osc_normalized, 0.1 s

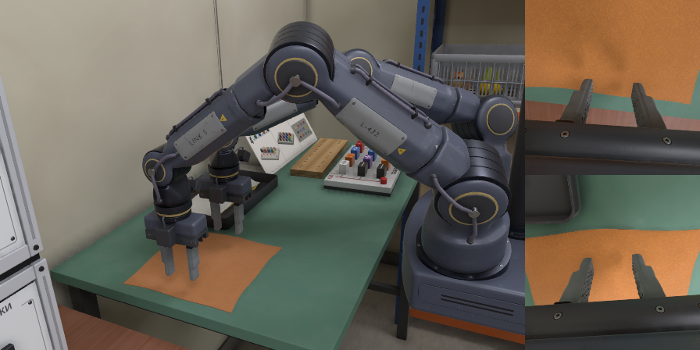R 556 150 47, 0 0 -100, -100 -6 0, 44. L 549 344 45, -1 0 -100, -100 -6 1, 44. Base. Camera 35 970 550, 43 -83 -37, -89 -45 -4

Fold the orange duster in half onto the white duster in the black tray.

[0.004, 0.001, -0.001, 0.000, 0.000, 0.000, 0.20, 0.004, -0.002, -0.002, 0.000, 0.000, 0.000, 0.19, 0.000, 0.000, 0.000]
